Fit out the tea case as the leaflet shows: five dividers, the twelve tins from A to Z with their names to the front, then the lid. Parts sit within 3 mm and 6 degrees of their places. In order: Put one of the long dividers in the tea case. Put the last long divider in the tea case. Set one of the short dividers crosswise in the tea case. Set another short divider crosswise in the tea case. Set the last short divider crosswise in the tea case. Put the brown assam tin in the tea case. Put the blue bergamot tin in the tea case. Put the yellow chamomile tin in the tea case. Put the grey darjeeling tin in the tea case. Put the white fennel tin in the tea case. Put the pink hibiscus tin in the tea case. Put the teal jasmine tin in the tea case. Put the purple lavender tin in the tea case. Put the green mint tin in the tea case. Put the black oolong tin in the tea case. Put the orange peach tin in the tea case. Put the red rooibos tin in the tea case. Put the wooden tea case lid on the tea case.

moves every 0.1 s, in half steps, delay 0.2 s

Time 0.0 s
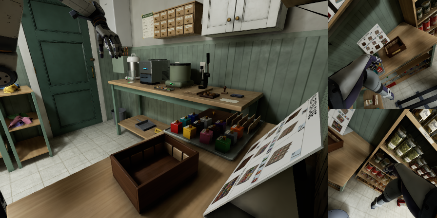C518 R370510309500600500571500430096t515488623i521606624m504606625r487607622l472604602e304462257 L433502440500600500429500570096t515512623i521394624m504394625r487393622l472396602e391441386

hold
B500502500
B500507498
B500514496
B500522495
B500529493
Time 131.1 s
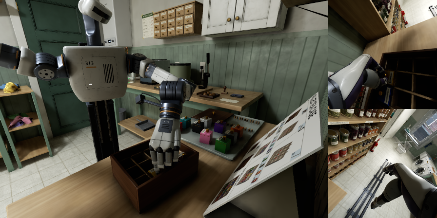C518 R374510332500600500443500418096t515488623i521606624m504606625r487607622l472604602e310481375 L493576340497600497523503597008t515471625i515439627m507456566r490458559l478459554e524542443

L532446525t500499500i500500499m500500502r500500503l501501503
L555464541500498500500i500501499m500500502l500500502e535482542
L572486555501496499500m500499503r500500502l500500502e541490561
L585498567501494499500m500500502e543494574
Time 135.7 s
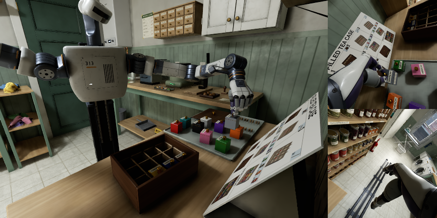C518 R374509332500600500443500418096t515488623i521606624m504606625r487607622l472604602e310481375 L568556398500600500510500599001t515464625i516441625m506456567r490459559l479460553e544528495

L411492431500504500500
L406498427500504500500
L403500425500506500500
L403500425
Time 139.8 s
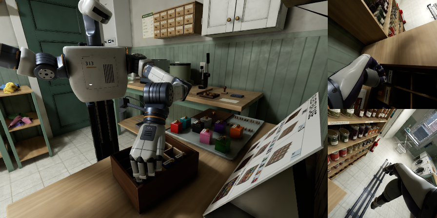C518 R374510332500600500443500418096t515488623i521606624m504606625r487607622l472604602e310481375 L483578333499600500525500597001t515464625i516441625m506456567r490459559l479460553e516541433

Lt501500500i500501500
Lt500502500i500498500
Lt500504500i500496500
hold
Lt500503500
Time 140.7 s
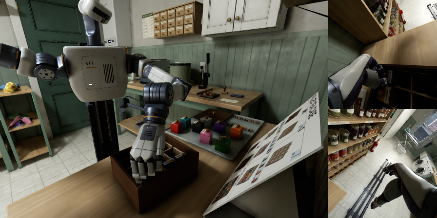C518 R374510332500600500443500418096t515488623i521606624m504606625r487607622l472604602e310481375 L483578333499600500525500597007t515469625i515436626m506457569r490459561l479461555e516541433

L500446500m500500502l500500502
L500438500m500500502r499500502
L499452501m500500502
Lm500499502l500500501
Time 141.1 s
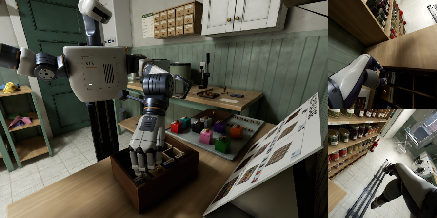C518 R374510332500600500443500418096t515488623i521606624m504606625r487607622l472604602e310481375 L483569333499600500525500597007t515469625i516437626m506458572r490459564l479462558e517537432

L500494500r500501501l500500501
hold
Lm500499501
hold
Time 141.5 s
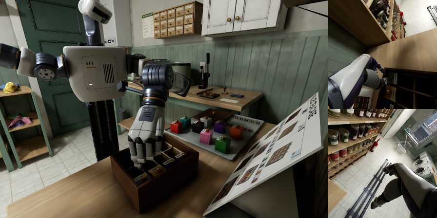C518 R374510332500600500443500418096t515488623i521606624m504606625r487607622l472604602e310481375 L483566333499600500525500597007t515469625i516437626m507457574r490460566l479461559e517535432

Lt500504500i500494501m499500504
Lt500517502i501482502m499495522
Lt500531501i503469501m498475542
Lt500536498i506470499m499451545
Lt500527496i506478497m498445527
Li505486497m502468508
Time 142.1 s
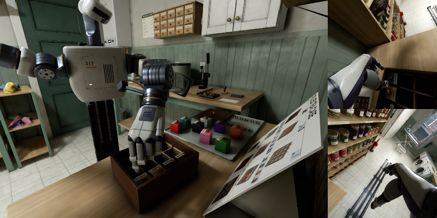C518 R374510332500600500443500418096t515488623i521606624m504606625r487607622l472604602e310481375 L483566333499600500525500597048t515492627i517413628m504444609r490460566l479461559e517535432

Lm502481499
Lm502492499
Lt500498501i501502501m501499500
L503500506500498500500t500484501i500512501m500513500
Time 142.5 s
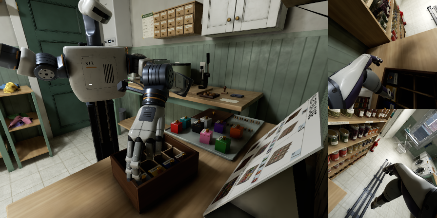C518 R374510332500600500443500418096t515488623i521606624m504606625r487607622l472604602e310481375 L483566333499600500525500597096t515512623i523394624m506397625r490460566l479461559e517535432

L510500515m500513500
L524500536500496500500t501488501i500512500m500512500
L540500557501494501500t501495500i500511500m500512500e545502551
L551500577501490501500t500498499i500512500m500512500
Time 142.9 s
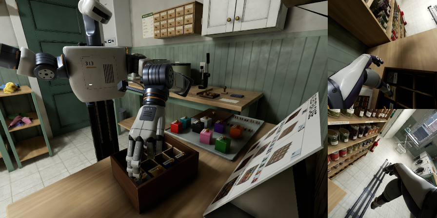C518 R373510332500600500443500418096t515488623i521606624m504606625r487607622l472604602e310481375 L484566335499600500524500597078t514499624i523406625m506407625r490460566l479461559e520536435

L560500591500490500500t500499498i500511500m500512500
L563500599500490500500t500492499i500511500m500512500
L565500600501488499500t500491500i500512500m500512500
L565500600503488500500t500490500i500512500m500512500
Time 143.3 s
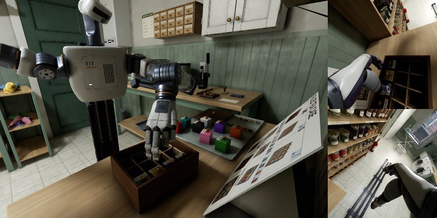C518 R374510332500600500443500418096t515488623i521606624m504606625r487607622l472604602e310481375 L495566351499600499517501598058t515494625i523420625m506422625r490460566l479461559e531538452

L563500599501488501500t500489500i500512500m500505500
L565502600501490501500t500489500i500506500m500505500
L565500600500490500500t500489500i500504500m500503500e528476612
L566500602501488499500t500498500i500502500m500501500
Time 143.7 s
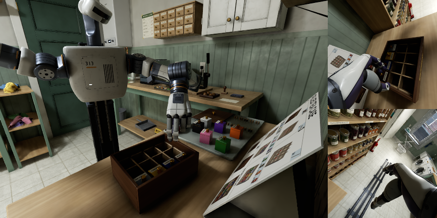C518 R374510332500600500443500418096t515488623i521606624m504606625r487607622l472604602e310481375 L508566371499600500509501600032t515481625i524435626m506434625r490460566l479461559e540537473

L565500600503488500500t500496499i500504499m500504499r500500499l500499499
L565500600501488501500t500494500i500501500m500501500r500500501l500499501
L565500597500490500500t500494499i500502499m500502499r501500500l501500500
L563500599500490500500t500494499m500502500r500500497l501500498
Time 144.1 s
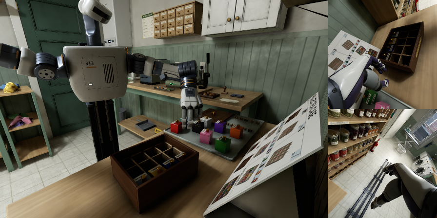C518 R374510332500600500443500418096t515488623i521606624m504606625r487607622l472604602e310481375 L521566391499600500501500600021t515474624i524439625m506438625r490460565l478461559e543531497

L563500599501488501500t500499500i500499500m500499500r500500501l501500500
L565500600501488501500r500500501l500500501
L566500599501490499500r500500502
L566504599501490499500
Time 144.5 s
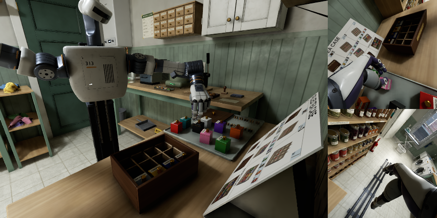C518 R374509332500600500443500418096t515488623i521606624m504606625r487607622l472604602e310481375 L534566412499600500493500600015t515469624i524439625m506438625r490460565l479461558e539520520

L563510599500488500500
L560522593500488500500
L556534584500490500500
L544538567500492500500
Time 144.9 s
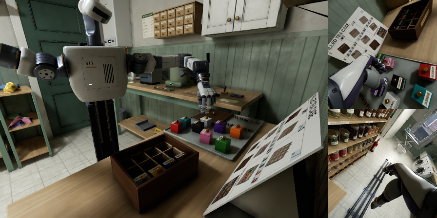C518 R374510332500600500443500418096t515488623i521606624m504606625r487607622l472604602e310481375 L547567432500600500485500599017t515469624i524438625m506437625r490460566l479461559e531505537

L529532545e484488520
L516520524
L506508508
hold
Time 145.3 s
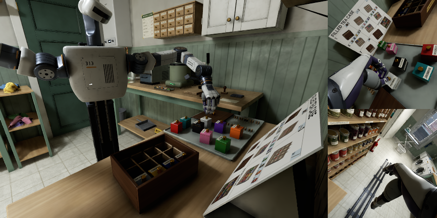C518 R374510332500600500443500418096t515488623i521606624m504606625r487607622l472604602e310481375 L555574443500600500481500598017t515469624i524438625m506437625r490460566l479461559e527501542

hold
hold
L499506499
L499514499
L499522499
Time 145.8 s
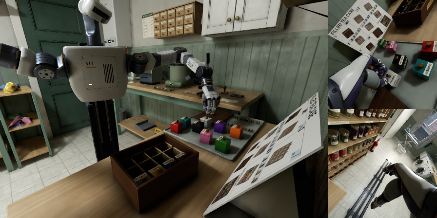C518 R374510332500600500443500418096t515488623i521606624m504606625r487607622l472604602e310481375 L555574444500600500481500598017t515469624i524438625m506437625r490460566l479461559e527501542

L500528500500498500500t500495500i500504500m500504500
L500526500
L500518500t500495500i500505500m500504500
L500508500t500495500i500505500m500504500
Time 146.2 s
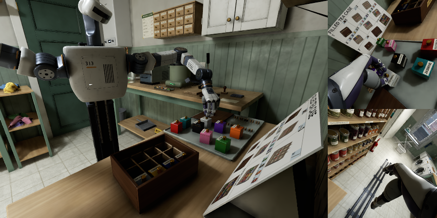C518 R374510332500600500443500418096t515488623i521606624m504606625r487607622l472604602e310481375 L555579444500600500480500598013t515467624i524439625m506439625r490460566l479461559e528502541

Lt499500500i500501500m500504500
Lt500501500i500499500m500504501
Lt500498499i500501499m501500500
Lt501493498i499504499m500500499r500500499l500500499
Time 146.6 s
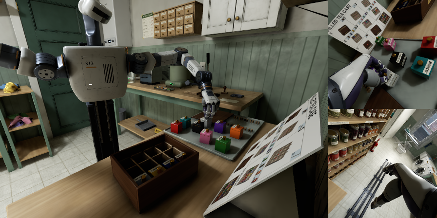C518 R373510332500600500443500418096t515488623i521606624m504606625r487607622l472604602e310481375 L555580444500600500480500598007t515465625i524442626m506443625r490460566l479461559e528502540

Lr500500497l500500498
Lm500501499l501500497
L499492499m500502499r500500497
L500480500r500499498l500499498
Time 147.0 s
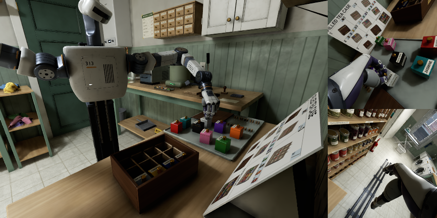C518 R374510332500600500443500418096t515488623i521606624m504606625r487607622l472604602e310481375 L555580444500600500480500598006t515464624i524442626m506443625r490460564l479461558e528502540

L500454500r500499498
L500424500
L497402494
L490396485
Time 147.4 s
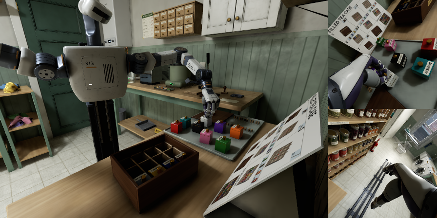C518 R374510332500600500443500418096t515488623i521606624m504606625r487607622l472604602e310481375 L555574444500600500480500598006t515464624i524442626m506443625r490459562l479460556e526500542

L477414467i500504499r500500499l500500499
L466440446501502501500t501494499
L454468426m500502499r500499498
L446486412i499505498l501499499
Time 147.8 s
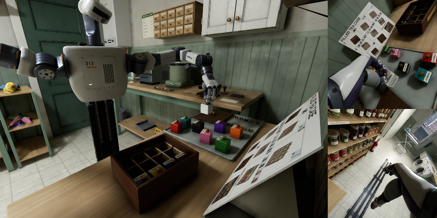C518 R373509332500600500443500418096t515488623i521606624m504606625r487607622l472604602e310481375 L552556440500600500480500598006t515464624i524443626m506443625r490459561l478460555e527501541

L438496405
L438500405500502500500
L440500404
L438500402499502499500e534568386
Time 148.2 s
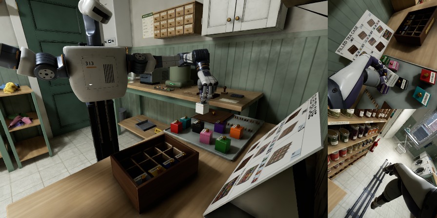C518 R374510332500600500443500418096t515488623i521606624m504606625r487607622l472604602e310481375 L541553422499600501481499598005t515464625i524443625m506444625r490458559l479459554e538516525

L438500402
L437500404500502500500
L437500404
L437500404
